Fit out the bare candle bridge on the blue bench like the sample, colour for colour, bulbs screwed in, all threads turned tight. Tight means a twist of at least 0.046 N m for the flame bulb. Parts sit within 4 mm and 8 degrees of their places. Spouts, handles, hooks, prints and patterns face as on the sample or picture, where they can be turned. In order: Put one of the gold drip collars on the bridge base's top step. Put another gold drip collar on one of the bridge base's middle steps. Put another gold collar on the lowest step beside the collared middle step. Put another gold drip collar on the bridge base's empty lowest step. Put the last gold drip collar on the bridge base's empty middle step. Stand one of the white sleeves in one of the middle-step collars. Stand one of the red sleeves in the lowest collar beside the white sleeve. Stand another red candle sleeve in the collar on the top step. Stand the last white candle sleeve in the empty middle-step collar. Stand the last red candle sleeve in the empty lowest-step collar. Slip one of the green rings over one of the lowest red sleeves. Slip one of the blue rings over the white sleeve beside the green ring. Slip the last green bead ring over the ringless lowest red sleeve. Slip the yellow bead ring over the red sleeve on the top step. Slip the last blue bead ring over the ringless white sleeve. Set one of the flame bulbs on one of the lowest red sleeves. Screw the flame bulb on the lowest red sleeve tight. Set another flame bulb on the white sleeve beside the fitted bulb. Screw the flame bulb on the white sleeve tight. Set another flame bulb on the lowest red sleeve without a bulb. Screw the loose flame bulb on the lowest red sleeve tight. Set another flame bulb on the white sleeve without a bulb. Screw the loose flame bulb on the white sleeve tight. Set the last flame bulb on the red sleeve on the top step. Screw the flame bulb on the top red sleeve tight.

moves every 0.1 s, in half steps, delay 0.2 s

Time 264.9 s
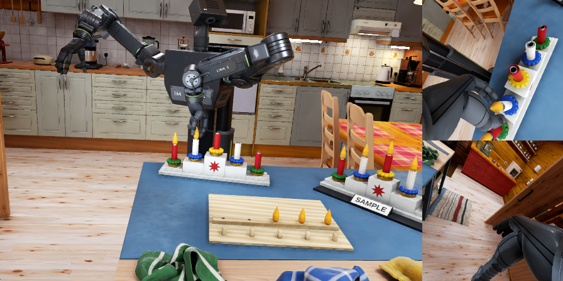C515 R378535586500600500457500410081t513490603i518589604m503590605r489590602l476588586e379486683 L491581564481593468453463420030t513482605i520440605m505440605r491466551l482466547e553504560

L502442501l500500501e502456522
L502424501r500500502e503440531
L501418503e504438534
L501424503r500500502l501500501e503446531
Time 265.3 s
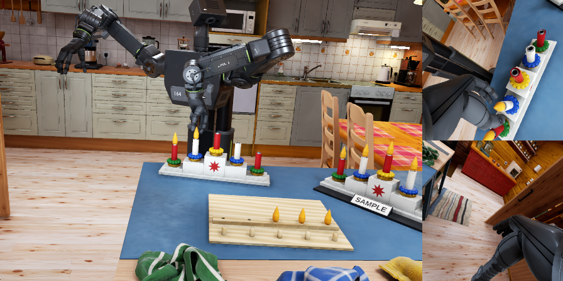C515 R378535586500600500457500410081t513490603i518589604m503590605r489590602l476588586e379486683 L491574564481593468453463420030t513482605i520440605m505440605r491466554l482467549e554499563

L502440501e503460524
L502458501e501470519
L502476501e499482511
Ll500501500e497490505
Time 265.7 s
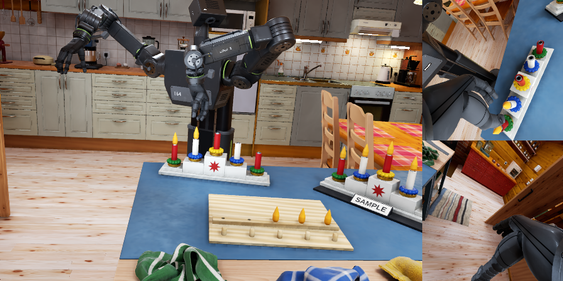C515 R378535586500600500457500410081t513490603i518589604m503590605r489590602l476588586e379486683 L491564564481593468453463420030t513482605i520440605m505440605r491466555l482467550e555493566

hold
hold
hold
B498504500
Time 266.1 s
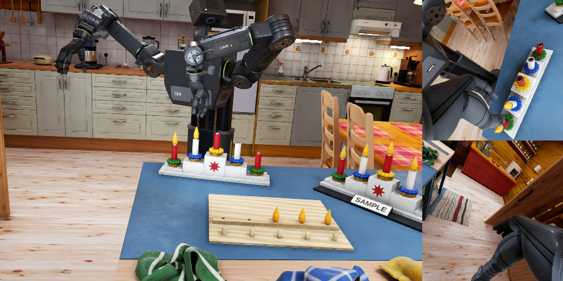C515 R378535586500600500457500410081t513490603i518589604m503590605r489590602l476588586e379486683 L491562564481593468453463420030t513482605i520440605m505440605r491466555l482467550e555490568

B492513500
B484526499
B477538499
B472545500
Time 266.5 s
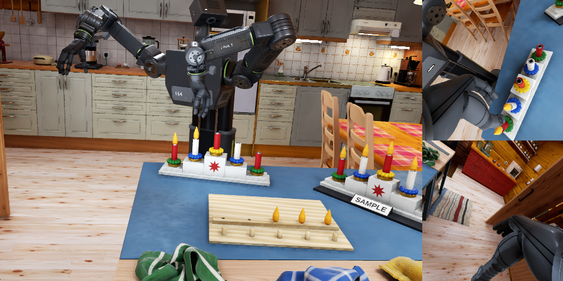C515 R380536587501600500457500410081t513490603i518589604m503590605r489590602l476588586e382486683 L493562564482593468453463420030t513482605i520440605m505440605r491466555l482468550e557490568

B471548500
B472545500
B477537499
B484526500
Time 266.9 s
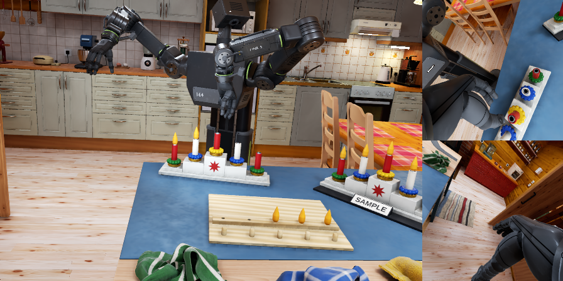C515 R408535590500600500457500410081t513490603i518589604m503590605r489590602l476588586e408486686 L521562567481593468453463420029t513482605i520440605m505440605r491466555l482468550e584490571

B493512500
hold
hold
hold
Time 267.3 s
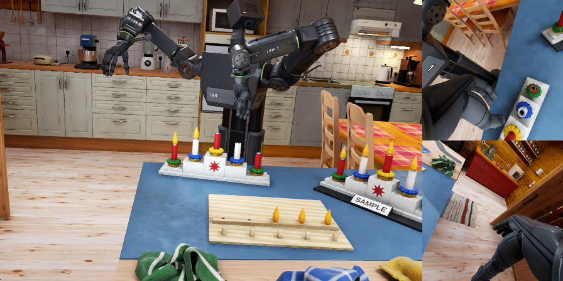C515 R416535590500600500457500410081t513490603i518589604m503590605r489590602l476588586e416486687 L529562568481593468453463420029t513482605i520440605m505440605r491466555l482468550e591490571

hold
hold
hold
hold
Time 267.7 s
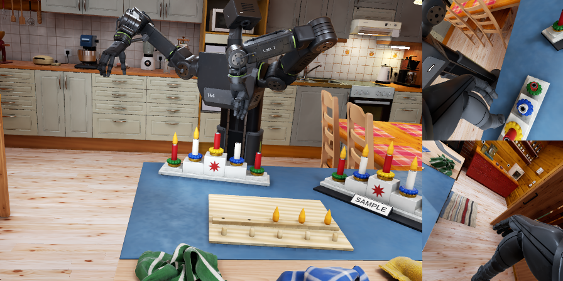C515 R414536591500600500457500410081t513490603i518589604m503590605r489590602l476588586e416486687 L527562568481593468453463420029t513482605i520440605m505440605r491466555l482468550e591490572

hold
hold
hold
hold
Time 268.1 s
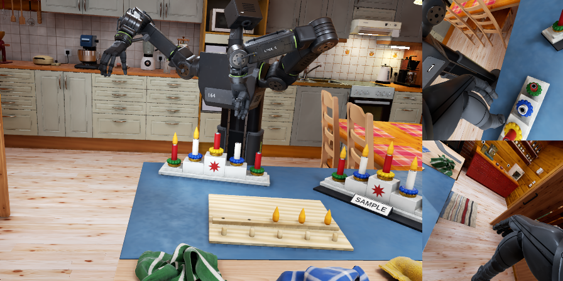C515 R414536590500600500457500410081t513490603i518589604m503590605r489590602l476588586e416486687 L527562568481593468453463420029t513482605i520440605m505440605r491466555l482468550e591490572

E495499
E474494
E442486
E411479
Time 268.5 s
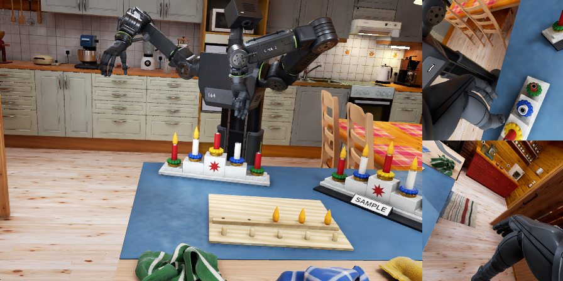C515 R415535591500600500457500410081t513490603i518589604m503590605r489590602l476588586e416486687 L528562568481593468453463420029t513482605i520440605m505440605r491466555l482468550e592490572

E394474
E398475
E422481
hold
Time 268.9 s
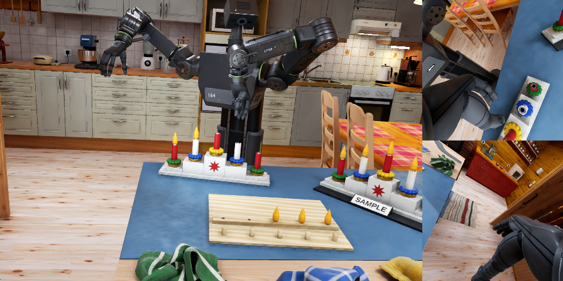C515 R415535590500600500457500410081t513490603i518589604m503590605r489590602l476588586e416486687 L528562568481593468453463420029t513482605i520440605m505440605r491466555l482468550e591490572

hold
hold
hold
hold
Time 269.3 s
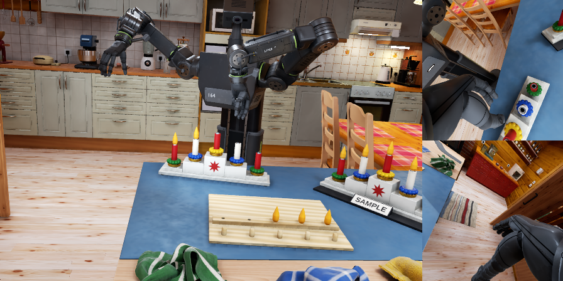C515 R415535590500600500457500410081t513490603i518589604m503590605r489590602l476588586e416486687 L528562568481593468453463420029t513482605i520440605m505440605r491466555l482468550e591490572

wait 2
L511502487500492500500
L520504470502480500500
L534512445504464498500
L546520422506450498500e530528493
L556530403508432497500e534532493
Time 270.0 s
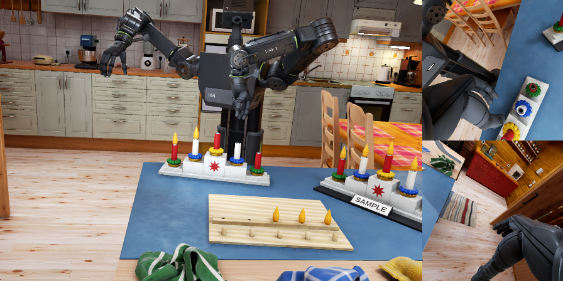C515 R415535591500600500457500410081t513490603i518589604m503590605r489590602l476588586e416486687 L529563566483593467457463417029t513482605i520440605m505440605r491466555l482468550e594492571

L563536390508418499500e533538491
L563536388508406499500e531540491
L563536392510402499500e527540490
L558534401510398501500e529546490
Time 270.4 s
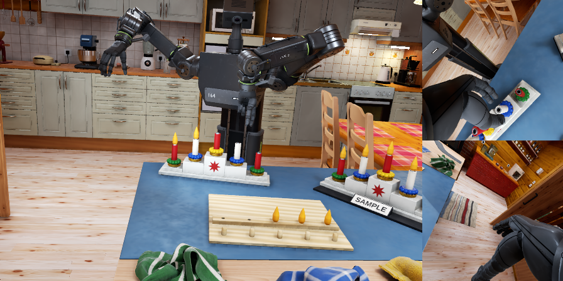C515 R415535590500600500457500410081t513490603i518589604m503590605r489590602l476588586e416486687 L536566553494594468483467407029t513482605i520440605m505440605r491466555l482468550e598496570

L554532407510398503500e531554489
L551530413508398503500e535562491
L547530418508398505500e538568493
L546528422507398507500e538564497
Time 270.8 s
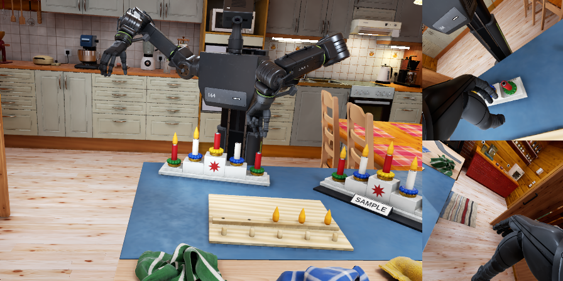C515 R415535590500600500457500410081t513490603i518589604m503590605r489590602l476588586e416486687 L547573535511597476540474412029t513482605i520440605m505440605r491466555l482468550e604505568

L546528422507396507500e536560501
L546526424505396510500e537558505
L546526424503396510500e535554507
L546526426501398512500e537550513
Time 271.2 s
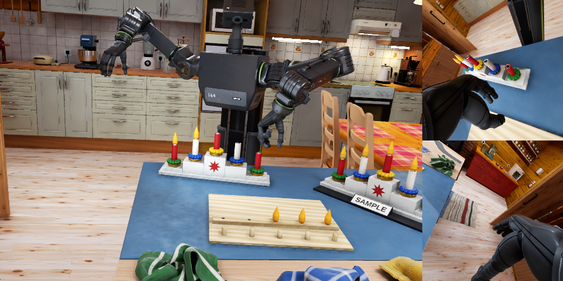C515 R415535590500600500457500410081t513490603i518589604m503590605r489590602l476588586e416486687 L553577524517598487576479439029t513482605i520440605m505440605r491466555l482468550e608513568

L546526426501398512500e531542511
L548526424499398512500e529540514
L547526420497396512500
L549528418495396512500
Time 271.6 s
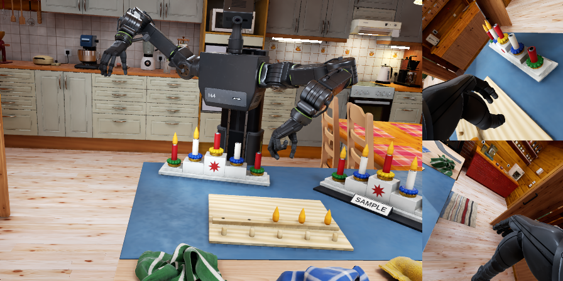C515 R415535590500600500457500410081t513490603i518589604m503590605r489590602l476588586e416486687 L560581513516599499598484488029t513482605i520440605m505440605r491466555l482468550e614521570

L553530411493396513500
L558534405491398511500
L562538398491400509500
L561540394491406507500
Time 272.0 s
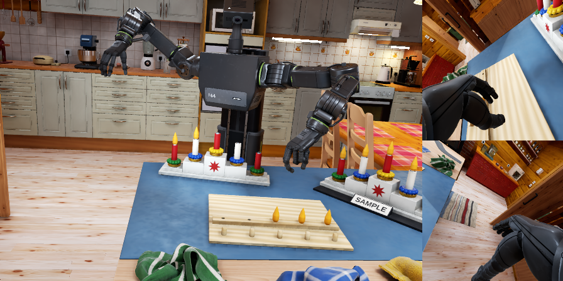C515 R415535590500600500457500410081t513490603i518589604m503590605r489590602l476588586e416486687 L567586500509599505590490542029t513482605i520440605m505440605r491466555l482468550e617525571

L560540397489414507500
L554538407490428505500
L546532422490444503500
L533526441492458501500
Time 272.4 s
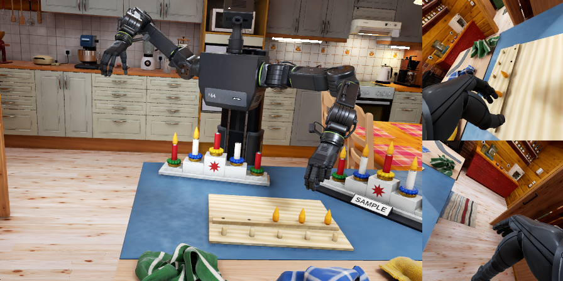C515 R415535590500600500457500410081t513490603i518589604m503590605r489590602l476588586e416486687 L578593482502600504554496584029t513482605i520440605m505440605r491466555l482468550e611528567

L523520460494470501500
L512512477
hold
hold
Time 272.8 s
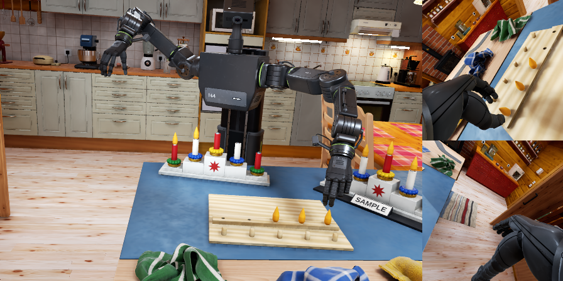C515 R415535590500600500457500410081t513490603i518589604m503590605r489590602l476588586e416486687 L583598473500600501535499594029t513482605i520440605m505440605r491466555l482468550e606531564

hold
hold
hold
hold
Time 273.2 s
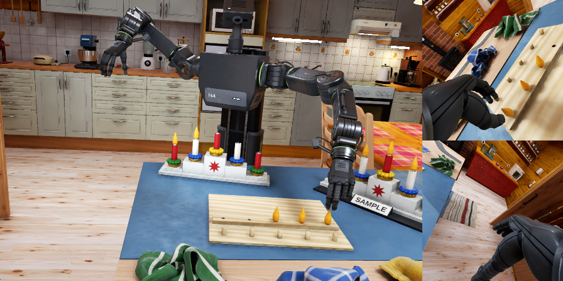C515 R415535590500600500457500410081t513490603i518589604m503590605r489590602l476588586e416486687 L584598472500600500531500595029t513482605i520440605m505440605r491466555l482468550e605532563

hold
L498496502
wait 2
L498514504
L498532504498500500500
L498548504
L498556504
L498550504
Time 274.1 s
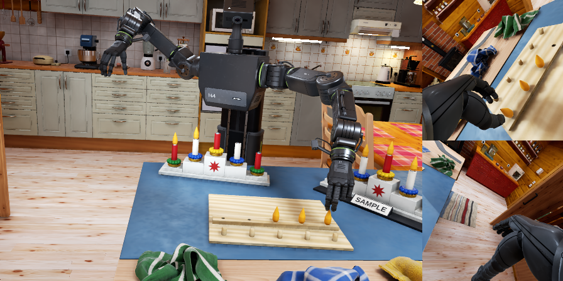C515 R415535590500600500457500410081t513490603i518589604m503590605r489590602l476588586e416486687 L584600472500600500531500595029t513482605i520440605m505440605r491466555l482468550e604533563

L500540504
L500524504
L500512502
hold
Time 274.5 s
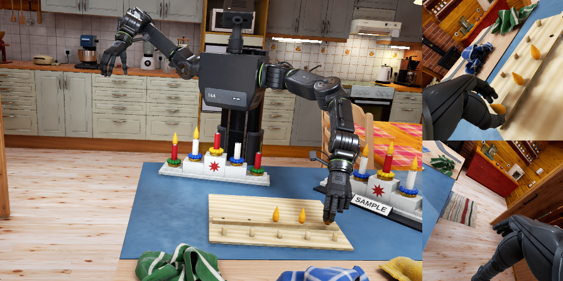C515 R415535590500600500457500410081t513490603i518589604m503590605r489590602l476588586e416486687 L584609472500600500532500595029t513482605i520440605m505440605r491466555l482468550e602539563

hold
hold
hold
Lt500493500i500505500m500505500
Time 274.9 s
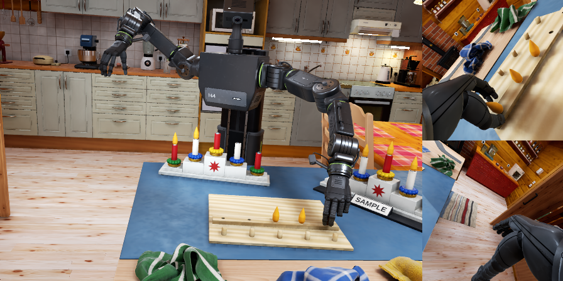C515 R415535590500600500457500410081t513490603i518589604m503590605r489590602l476588586e416486687 L584610472500600500531500595029t513482605i520440605m505440605r491466555l482468550e602540562

hold
Li500506500m500505500
Lt500494500i500506500m500505500
Lt500494500i500506500m500505500
Lt500499500i500506500m500505500
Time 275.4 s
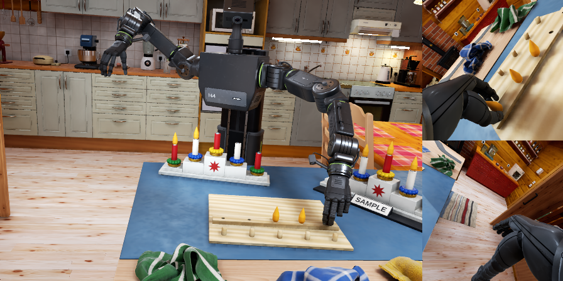C515 R415535590500600500457500410081t513490603i518589604m503590605r489590602l476588586e416486687 L584610472500600500531500595018t513475605i520445606m505445605r491466555l482468550e602540562

Lt500500499i500505500m500505500
Lt500493498i499502499m500502499
Lt501486496i499503498m500502498r500500498l500499499
L500498504t502481494i499505497m500504497l501500498
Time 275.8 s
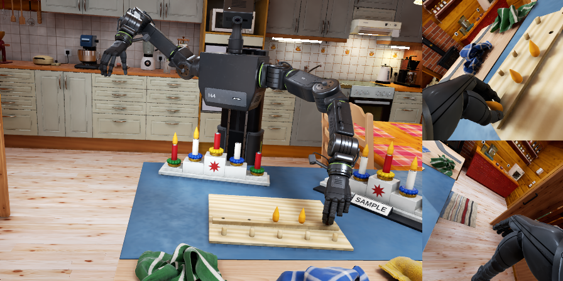C515 R415535590500600500457500410081t513490603i518589604m503590605r489590602l476588586e416486687 L584610472500600500531500595013t512475605i520450606m505450606r491466555l482468550e602540562

L500488504r500500497
L500472502t501485495i499507498m500506497l501499498
L497452510500504500500m500507497r500500498l501500498
L492432523500508500500i498508498r500500498
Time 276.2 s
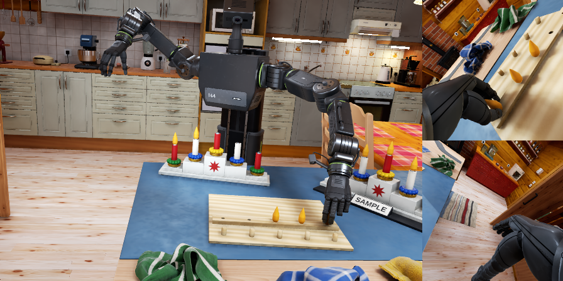C515 R415535590500600500457500410081t513490603i518589604m503590605r489590602l476588586e416486687 L584609472500600500531500595010t513471604i521449605m505448605r491466553l482467548e602539562

L478426550500516500500r500500498l500500498
L465434585500522500500e584450549
L451448614500528500500r500500498l500500498e593462560
L443458631500534500500
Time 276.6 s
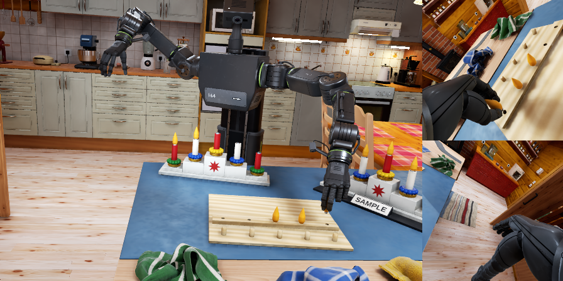C515 R415535590500600500457500410081t513490603i518589604m503590605r489590602l476588586e416486687 L582600475500600500536500593010t513472604i520449606m505448605r492466551l482467546e607533565

L437462638500540502500
L436466642500546502500r500499498l500499499
L436468642502550502500
L438470644502552500500
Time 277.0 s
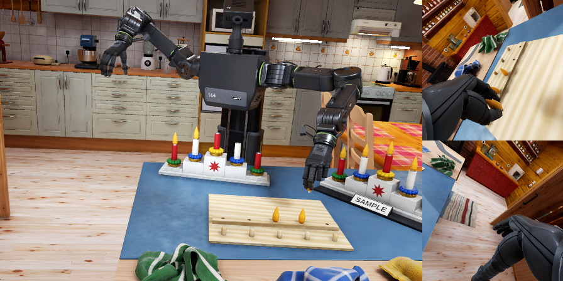C515 R415535590500600500457500410081t513490603i518589604m503590605r489590602l476588586e416486687 L574594494501600499552501585010t513472604i520449606m505448605r492466549l482467544e621528574

L438472644502552500500
L438472642502552502500
L438474642502550502500t502486495r500499499l500499499
L438474642502546502500
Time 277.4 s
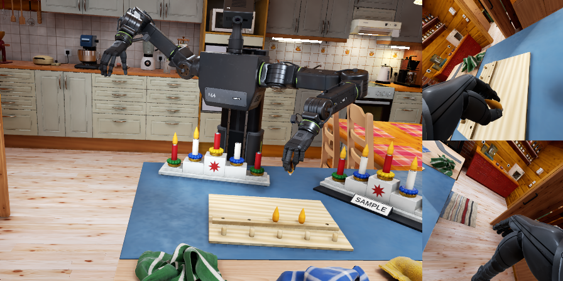C515 R415535590500600500457500410081t513490603i518589604m503590605r489590602l476588586e416486687 L563589519500600499575501566010t513472604i520449606m505448605r492465548l482466544e632530585

L439476640502540500500
L443478631502534500500
L450482619502528500500
L458488602502522500500
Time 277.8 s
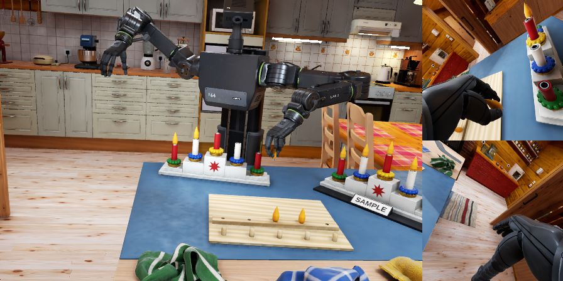C515 R415535590500600500457500410081t513490603i518589604m503590605r489590602l476588586e416486687 L554586537500600499587501550010t513472604i520449606m505449605r492465547l482465543e635532590

L467492581502516500500
L475498560502512502500
L483500542
hold
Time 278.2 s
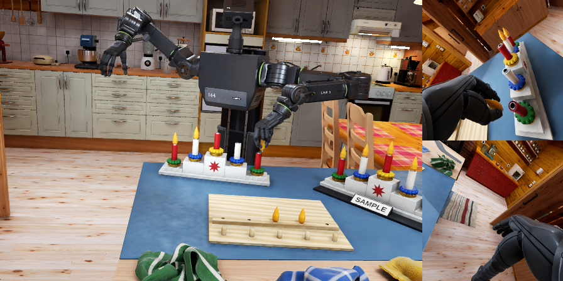C515 R415535590500600500457500410081t513490603i518589604m503590605r489590602l476588586e416486687 L547584553500600499592500539010t513472604i520449606m505449605r492465547l482465543e637532592

L497500512500502500500
hold
hold
hold
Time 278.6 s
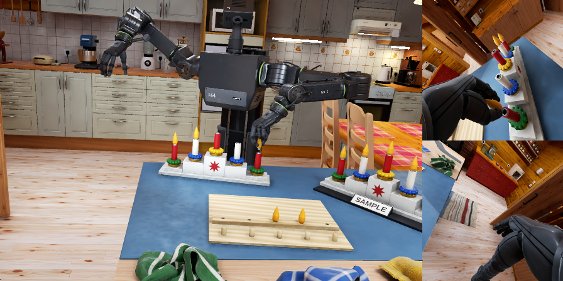C515 R415535590500600500457500410081t513490603i518589604m503590605r489590602l476588586e416486687 L546584556500600500593501537010t513472604i520449606m505449605r492465547l482465543e637533592

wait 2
L504504502503500510500
L508510501505500516500
L508514501505500516500
L506514501505502510500
L502510502502510506500
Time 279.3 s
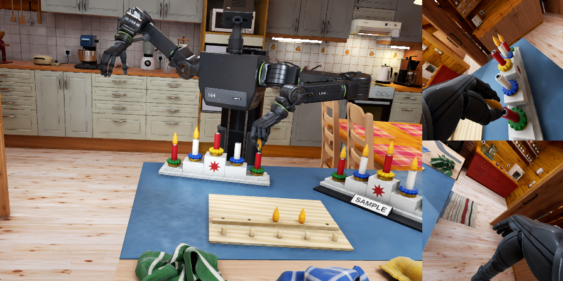C515 R415535590500600500457500410081t513490603i518589604m503590605r489590602l476588586e416486687 L546584556496600501593503537010t513472604i520449606m505449605r492465547l482465543e638533593

L500508500500524502500
L500504500500546500500
L500502500500570500500
Re500500500 L500500500500598500500e459474439
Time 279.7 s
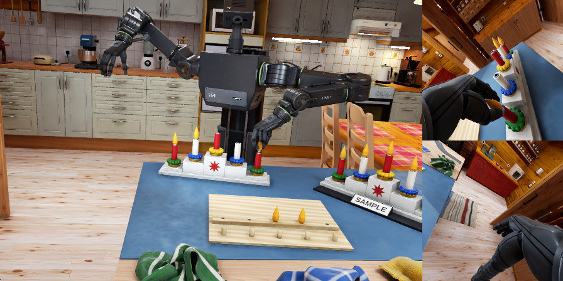C515 R415535590500600500457500410081t513490603i518589604m503590605r489590602l476588586e416486687 L547587556492600503595506530010t513472604i520449606m505449605r492465547l482465543e638534594

L500500500500620500500
L498498498500636502500
L498498500500644502500
L496498500502644502500e393472403
